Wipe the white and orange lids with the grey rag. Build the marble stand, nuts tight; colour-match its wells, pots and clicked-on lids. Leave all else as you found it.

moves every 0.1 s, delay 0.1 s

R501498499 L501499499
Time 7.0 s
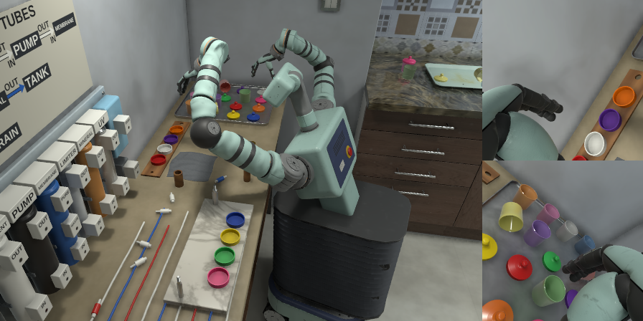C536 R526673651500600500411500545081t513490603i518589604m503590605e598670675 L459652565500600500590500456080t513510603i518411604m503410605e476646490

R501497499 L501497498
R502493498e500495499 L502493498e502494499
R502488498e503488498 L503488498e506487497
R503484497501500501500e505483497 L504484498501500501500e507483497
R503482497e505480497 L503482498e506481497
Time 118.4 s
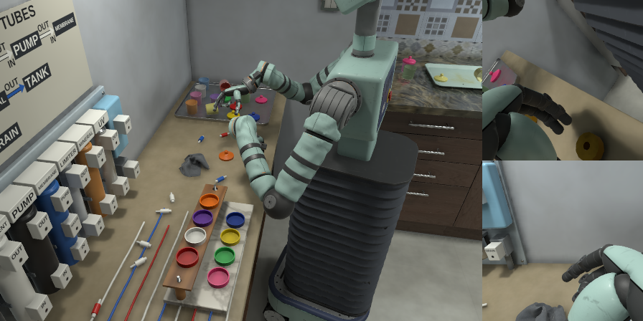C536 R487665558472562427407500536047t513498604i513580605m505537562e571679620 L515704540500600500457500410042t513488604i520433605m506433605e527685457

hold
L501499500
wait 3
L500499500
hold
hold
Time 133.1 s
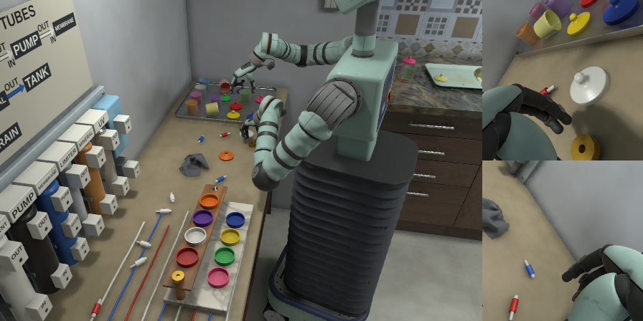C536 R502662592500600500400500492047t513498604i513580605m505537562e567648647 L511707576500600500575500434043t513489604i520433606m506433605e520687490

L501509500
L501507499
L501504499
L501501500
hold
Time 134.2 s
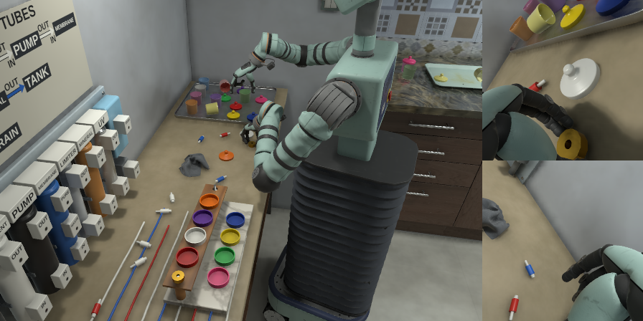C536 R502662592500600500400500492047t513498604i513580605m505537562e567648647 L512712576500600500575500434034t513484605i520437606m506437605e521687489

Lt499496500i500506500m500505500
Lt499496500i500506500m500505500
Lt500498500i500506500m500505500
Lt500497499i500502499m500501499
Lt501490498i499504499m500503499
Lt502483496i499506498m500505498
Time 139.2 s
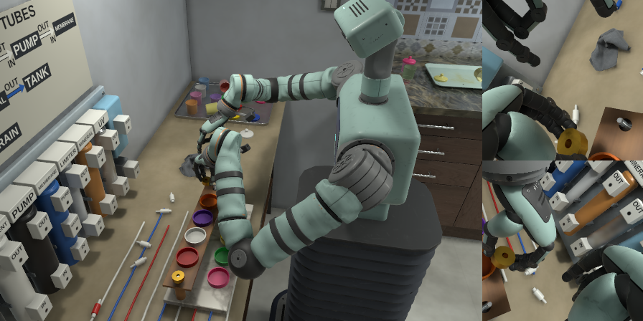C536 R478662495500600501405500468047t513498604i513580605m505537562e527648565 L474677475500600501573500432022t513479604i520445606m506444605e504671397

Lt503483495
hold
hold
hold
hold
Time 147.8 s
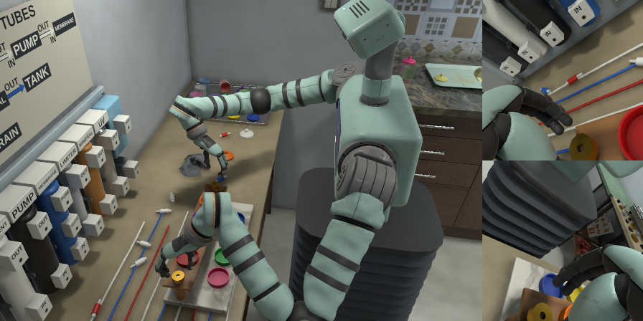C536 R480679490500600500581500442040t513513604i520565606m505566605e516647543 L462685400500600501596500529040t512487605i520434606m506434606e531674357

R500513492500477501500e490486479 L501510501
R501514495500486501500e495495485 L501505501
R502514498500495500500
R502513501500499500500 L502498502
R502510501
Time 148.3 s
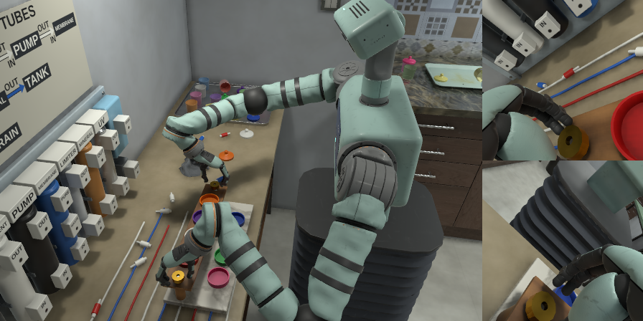C536 R479687485500600500596500474040t513513604i520565606m505566605e512643533 L461691399499600500596500529040t512487605i520434606m506434606e533675357

R501505501
hold
L501498500
hold
hold
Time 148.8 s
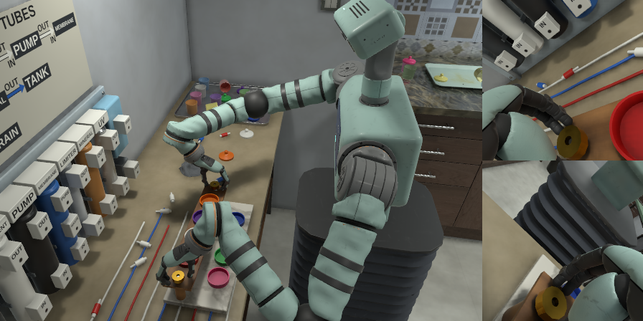C536 R479690485500600500597500474040t513513604i520565606m505566605e513645532 L462691399499600500596500529040t512487605i520434606m506434606e533675357

hold
R501498502 L501498502
L501497502
hold
hold
R502499502t500501500i500498500m500499500 Lt500498500i500502500m500502500
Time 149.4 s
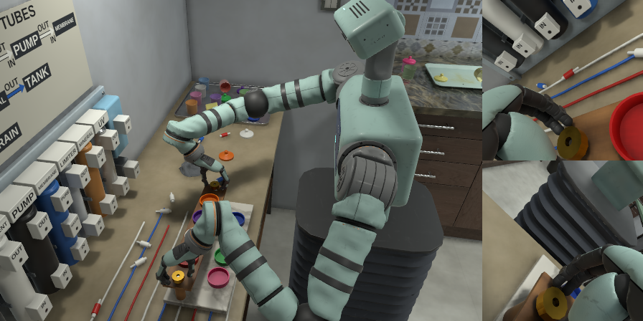C536 R479690486500600500596500474040t513513604i520565606m505566605e513645533 L461690400499600500596500529040t512487605i520434606m506434606e533675357

R502499502500501501500t500507500i500493500m500493500 L501498501500501499500t500493500i500506500m500508500
R501498502500504500500t500511500i500495500m500489500 L501498502500504500500t500489500m500506500
R501498501500507500500i500494500m500495500 L501498501500507500500t500495500i500507500m500506500
R502499500500515500500t500504500i500494500m500495500 L502498500500515500500t500495499i500506499m500506499
R502499501500525500500t500506498i500496499m500495498 L501498500500525500500t501492498i500505499m500505498
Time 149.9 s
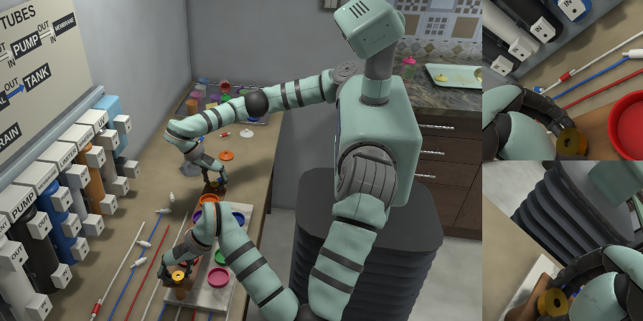C536 R479690486500600500595500468026t513521605i520559606m505559606e513645534 L461690400500600500597500523027t512480605i520440606m506441606e533674356

R502499501500538500500t502522492i499490496m499488495 L502499501500538500500t502477492i499511496m499511495
R502499501500548500500t505535484i498484494m499483492 L502498502500548500500t504466485i498517494m499516493e511484481
R501498502499552501500 L502498502500552501500t504467485i498518494
R502498501499553501500t506535484i497483495m500483493 L502498501501553501500t504467485m500516493e495488493
R502498501499553500500t506533485m500484493e527521528 L502497501501553500500t505468486m500515494
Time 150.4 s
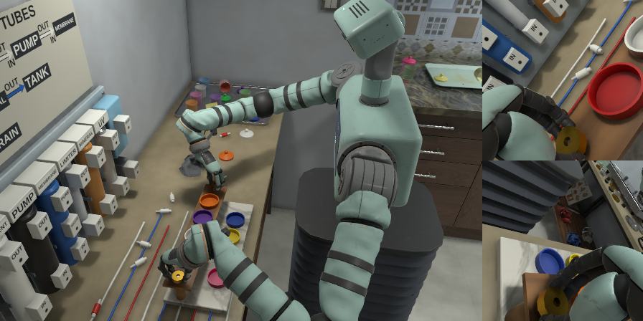C536 R479690486500600501548501412021t511523604i521556605m505556605e522654550 L461691400501600500587499451021t512477604i520443605m505444605e539666346

R502498501499553500500t506530487i497485495m499486494 L502498502500553500500t505472488i497516495m500514494e476491506
R502498501499553500500t505525490i498487496m499488495 L502498502500553501500t505475490i497513496m499512495
R502499501499552501500t504521493i498490497m499490497e518512511 L502498502500553501500t505479493i498511497m499510497
R502499500500552501500t503518494i499491497m500492497 L502498502500553500500t504481494i499509497m499509497
R502498500500552500500t503516496i499492498m500493498e505513492 L502498502500553500500t504483495i499509498m500507498
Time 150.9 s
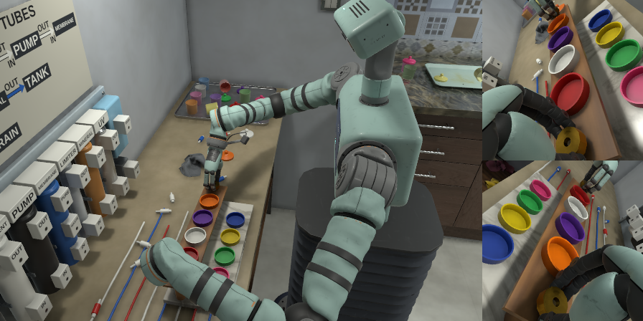C536 R479690486500600501451501413021t513522604i520557605m505555605e535662562 L461691400500600500505500400021t512478604i520443605m505444605e526660349

R502499500500553500500t503514496i499493498m500494498 L503498501499554500500t503484496i499508498
R502499500500553500500 L503498501499554501500t503484496i499507498m501505498
R502499500500553500500t503516496e493520462 L502498501499554501500e466473521
R501498500501552501500t503517495i499492498m500493497 L502498501499552501500t502483495e469466518
R501498500501542501500t503521494i499491498m500492497 L502498500499542500500e477469514
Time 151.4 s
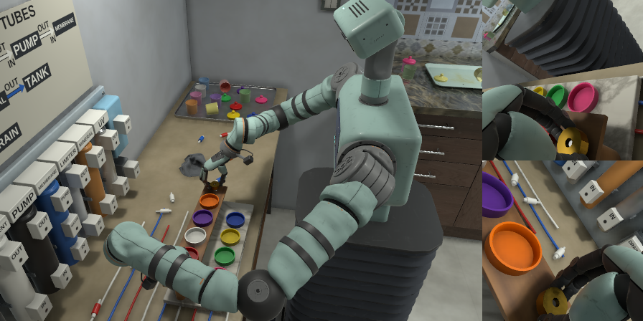C536 R479691486501600499401501485022t513521604i520557605m505555605e535671551 L461691400500600501424501435022t513479605i520444605m505445605e506649360

R501498500501530500500t503523493m500492497e502516461 L502498500499531500500t501481494i499508498m500506498
R501498500502516500500 L502498500499517500500t501479493i499509497m499507497e492489507
R501498500502505500500t504521493 Lt501477492i499510497m499508497
R501498500501501500500t504519494m500493497
Rt504518495i498493498 Lm500508497
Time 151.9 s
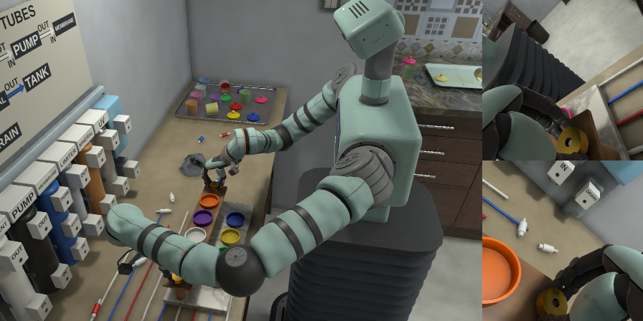C536 R479690486500600499409500542022t512521604i520556605m505555605e536679534 L461691400500600501401500487022t513478604i520444605m505444605e499639364

R502498501500500500500t504517495m500494498 L502498501500500500500i498511497
hold
Rt504517495
R501498500
Rt503514496i499493498 Lt501481494i499509497m500507497
R501498500501499500500t501506499i500497499m500498499 L502498500t500492498i499504499m500503499
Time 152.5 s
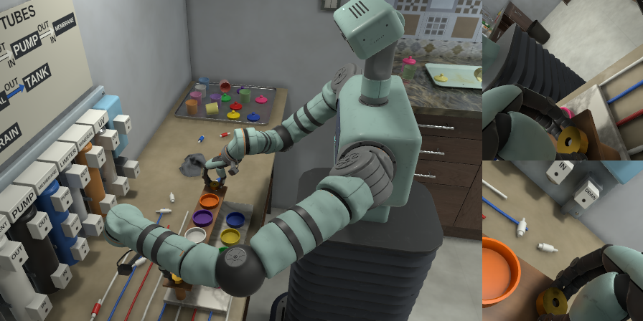C536 R479690486500600499410500543022t513521604i520557605m506556605e536679534 L461691400501600502401501487021t513478604i520443605m505444605e499639364

R501498500501497500500t500499500i500501500m500501500 L503497500498499501500t500501500i500499500m500499500
R501498500501495500500t500499500 L503497500498496501500t500501500i500499500m500499500e500495498
R501499500501493500500t500499500i500502500m500502500 L502498500499493500500t500501500i500498500m500498500
R501499500500476499500t500498500i500503500m500502500 L502498500500477500500t500501500i500497500m500497500
R501499501500456499500t500496500i500505500m500505500 L502498500500456500500t501503500i500495500m500495500
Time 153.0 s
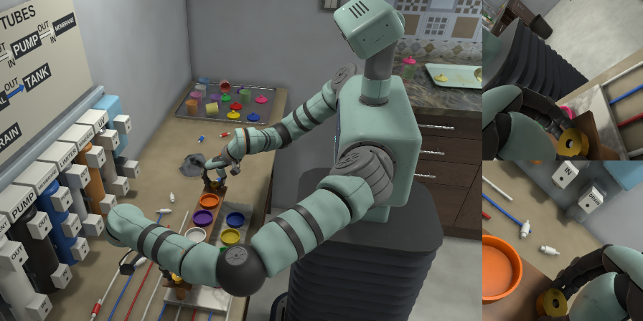C536 R479690486499600501407499537026t512519605i520558605m505557605e535677537 L461690400500600500402500481026t512481605i520442605m505443605e500638363

R502498501500446499500t500495500i500505500m500507500 L502498500500445500500t501504499m500495500
R502497501499443500500t500497500i500503500m500505500 L502498500500443500500i500497500m500496500
R502498501499442500500m500502500 L501499500500443500500t500502500
R501498501499443500500e502484518 L501499500500443500500
R500498501499443499500 L501499500500443500500
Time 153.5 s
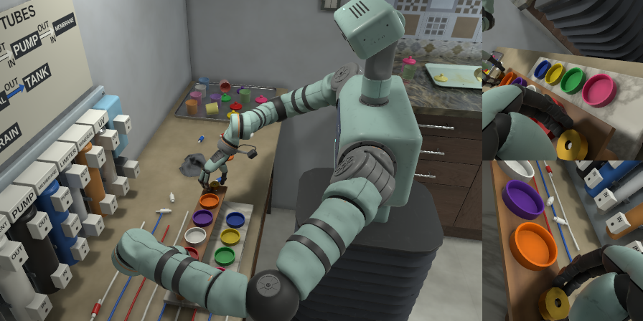C536 R480691486500600502417501444036t512515605i520563605m505564606e535663561 L462690400500600500460500408036t513486604i520437605m505437605e514639348

R499498502499443499500e487488495 L501498500500443501500t500499500
R500498501498446499500 L501498500501445501500e527479481
R501498500499449499500 L501498501501449501500
R501498501500451500500 L502498502501451500500
R501498501499452500500 L503498502501453500500e505500498
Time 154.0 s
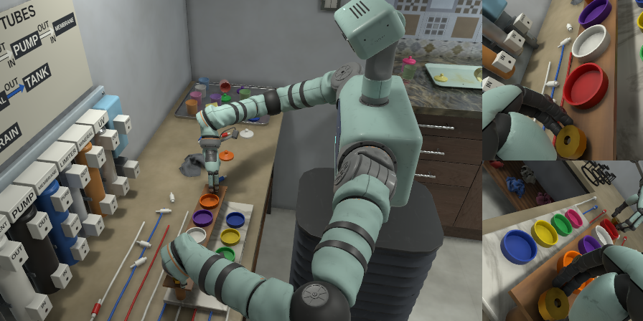C536 R479691486500600501507501400036t512515605i520563605m505564605e527656558 L461691399501600499559499420036t513485604i520437605m505437605e529628336

R501498500499452500500 L502499502500452501500
R502499500500449500500 L500498501500448501500
R501499500501448500500 L500497500500447501500
R501498500501457500500 L500497500500456501500
R501498501501470500500 L500497501499470501500
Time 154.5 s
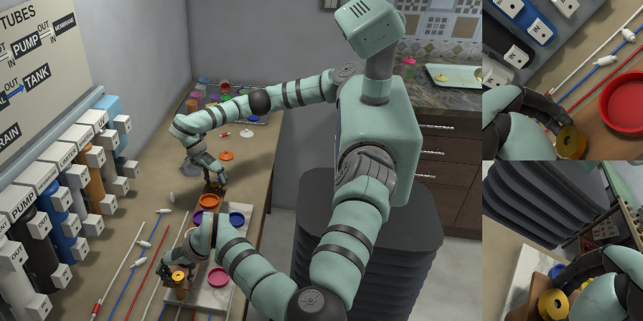C536 R479691486500600500586500449036t512515605i520563605m505564605e515646539 L462691400501600501600499501036t513485604i520437605m505437605e527635338

R502498501500485501500 L502498502499485501500
R502498501500496501500
L502498501
hold
hold
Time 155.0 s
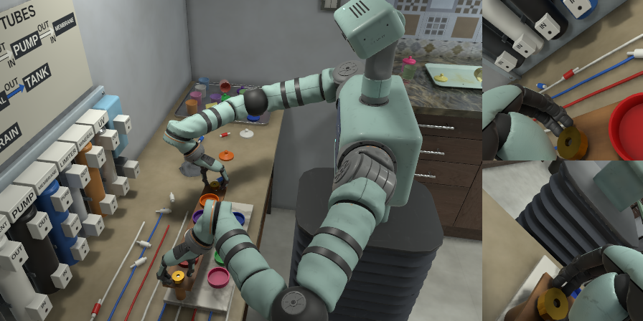C536 R479690486500600500597500475036t512515605i520563605m505564605e512643534 L462690400499600501596501529036t513485604i520437605m505437605e523640342

hold
L501499500
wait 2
Rt500501500i500499500m500499500
R502499501500501500500t500506500i500495500m500494500 L502499501500500499500t500495500i500505500m500505500
L501499501500501499500
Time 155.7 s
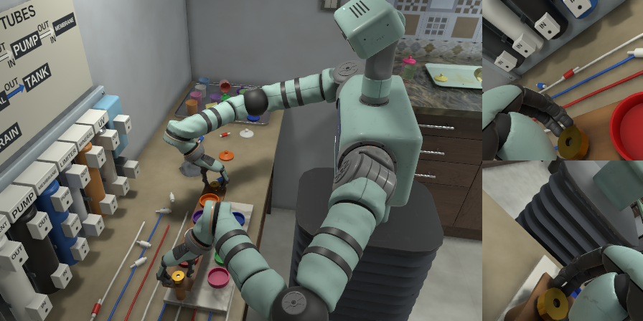C536 R479690486500600500597500474036t512515605i520563605m505564605e512643534 L461690400499600500596501529036t513485604i520437605m505437605e523640342

R501499501500503500500t500505500i500495500m500494500 L501498501499503500500m500505500
R501499501500507500500t500505500i500495500m500495500 L501498501499507500500t500496500i500505500m500505500
R501498502500516500500t501500500i500499500m500499500 L502498501500516500500t500496500
R502498502500525500500t502514496i499493498m500493497 L502498501500525500500i500499500m501501500
R502499501500537500500t504528489i498487495m499486493 L502499501500537500500t500493499i499505499m500504499
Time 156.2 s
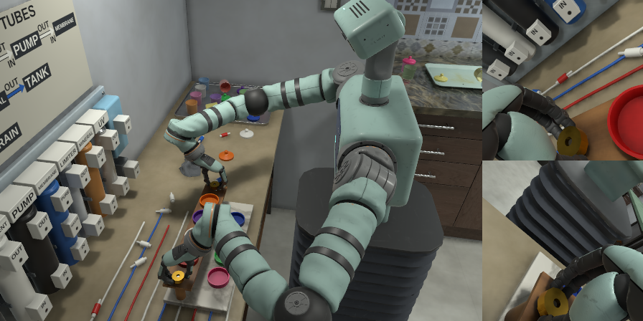C536 R479690486500600501592500461025t512520605i520558606m505558606e513644536 L461691400500600500599500516025t513480604i520442606m505443606e525638340

R501499501500548501500t505535484i498483494m499482492e520522534 L502499502501548500500t502478493i498513496m500511495
R502498501499551501500t505532486m499484493 L503498502501551500500t504467485i498520493m499518492
R502498501499549500500t505532485i498483494m500484493 L502498501501549500500t504469486m500517492
R502498501499549500500t505530487i497484495m500485494 L502498501500548500500t504473488i498517494m500516493
R502498501499550501500t504527489i497485496m499486495 L502497501500549500500t504475490i497516495m500514494
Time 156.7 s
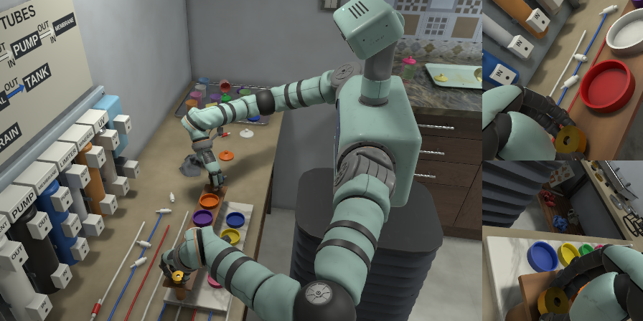C536 R479691486500600501532501405021t512523604i521557605m505556605e524654554 L461691399501600499577499437020t512476604i521443605m505444605e530627336

R502498501499551501500t504524491i498487496m499488495e522511521 L502497501501552500500t504478492i497514496m499512495
R502498501500552500500t503521493i498489497m499489496 L502497501501553500500t504481493i498512496m500511495
R502499501500552500500t503518494i499490497m500491496e512509506 L503498502501554500500t504483494i499511497m500510496
R502499501500553501500t502516495i498491498m500492497 L503498502500554500500t504485495m500509497
R502498500500553501500t502515496 L503497501499553500500t504484495
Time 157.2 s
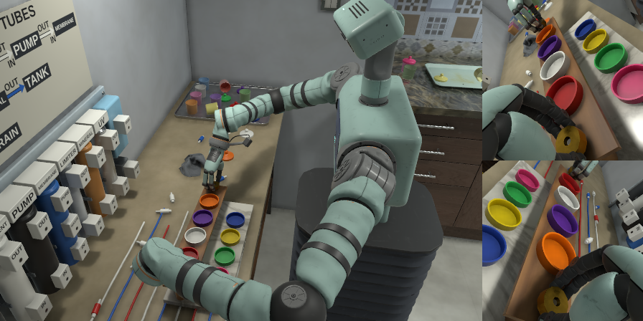C536 R479691486501600501439501420022t513523604i520557605m505556605e534659564 L461691400500600500491500400021t512477604i520443605m505444605e520637343

R501498500499553501500t502516495e494516477 L503497501499553500500t504482494
R501499501500553501500t502518494i499490497 L503497501499553500500
R502499501500553500500i499491497 L503497500499553501500
R501498500500546500500t502520494m499492497 L503497500499546501500
R501498500501535501500t502522493i498490497m499491497 L502497500499535500500e484492519
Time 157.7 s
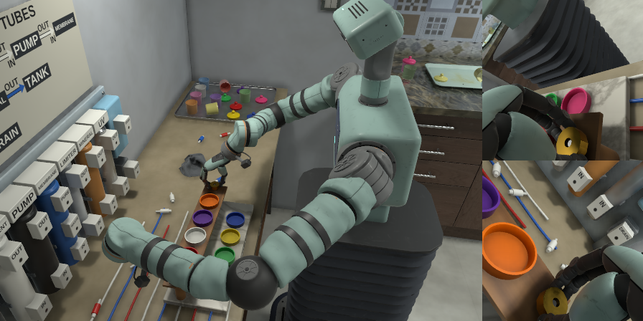C536 R479691486500600499400501509022t513521604i520556605m506556605e532668550 L461691400500600501411501455021t512479604i520444605m505445605e503639359

R501498501501520501500t503524492i498490497 L502497500499520500500
R501498501501508500500 L502497499498508500500
Rt503522493
hold
R502498501500500500500 L502498501500500500500
